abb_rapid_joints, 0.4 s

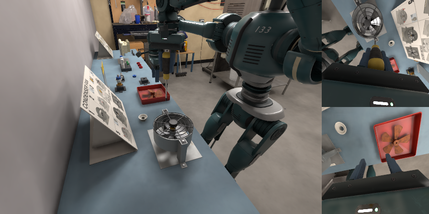R joints 102 62 -107 115 -88 82 53, 410 -273 180, 0 -1 -100, -2 -100 1, 58. L joints 125 5 -112 84 -54 80 119, 435 -26 318, 2 3 -100, 76 -64 -1, 29. Torso joints 444. Base. Camera 623 483 508, -26 -79 -56, -95 31 0
T_ROB_R: MoveAbsJ [102.3,61.7,-106.9,114.9,-87.7,82.5,53.1], vmax, fine, tool0;
T_ROB_R: g_MoveTo 58.0;
T_ROB_L: MoveAbsJ [125.3,5.2,-111.7,84.4,-54.0,80.1,118.6], vmax, fine, tool0;
T_ROB_L: g_MoveTo 28.9;
Set_torso [444.0];
Set_base [0.0,0.0,0.0];

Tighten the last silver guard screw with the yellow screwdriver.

T_ROB_R: MoveAbsJ [102.4,61.8,-106.9,114.9,-87.6,82.5,53.0], vmax, fine, tool0;
T_ROB_L: MoveAbsJ [124.8,1.3,-116.8,85.1,-52.8,73.5,140.1], vmax, fine, tool0;
T_ROB_L: g_MoveTo 0.0;
Set_base [0.0,0.1,0.0];
